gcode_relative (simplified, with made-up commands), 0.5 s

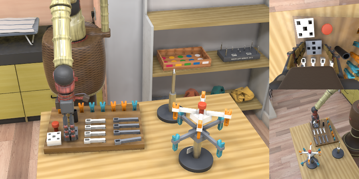R 724 42 60, 0 0 -100, -100 -8 0, 78. Camera 1973 252 1059, -84 5 -54, 6 100 0

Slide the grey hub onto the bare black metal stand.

G91 G1 X-0.6 Y-0.3 Z-2.5 A0.0 B0.0 C0.0 S50.5
